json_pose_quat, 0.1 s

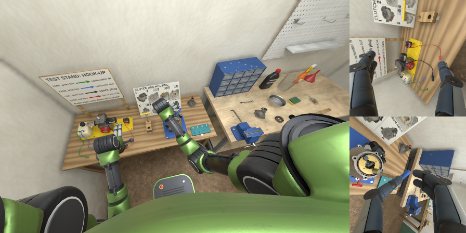R 580 -122 1137, 53 -61 -59, 39 -45 80, 21, tips 0 -20 145, 12 19 147, -12 19 147. L 447 248 1147, 76 5 -64, -64 -5 -76, 126, tips 0 75 145, 12 -74 147, -12 -74 147. Base. Head -12 58. Camera 100 -13 1834, 52 -11 -85, -21 -98 0
{"right": {"position": [0.580, -0.122, 1.137], "rotation": [0.422, 0.837, 0.310, 0.158], "gripper": 0.021, "thumb": [0.000, -0.020, 0.145], "index": [0.012, 0.019, 0.147], "middle": [-0.012, 0.019, 0.147]}, "left": {"position": [0.447, 0.248, 1.147], "rotation": [0.308, -0.663, 0.619, -0.288], "gripper": 0.126, "thumb": [0.000, 0.075, 0.145], "index": [0.012, -0.074, 0.147], "middle": [-0.012, -0.074, 0.147]}, "base": [0.000, 0.000, 0.000], "head": [-0.208, 1.014]}

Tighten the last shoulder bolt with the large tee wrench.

{"right": {"position": [0.568, -0.125, 1.137], "rotation": [0.356, 0.704, 0.550, 0.276], "index": [0.012, 0.018, 0.147]}}
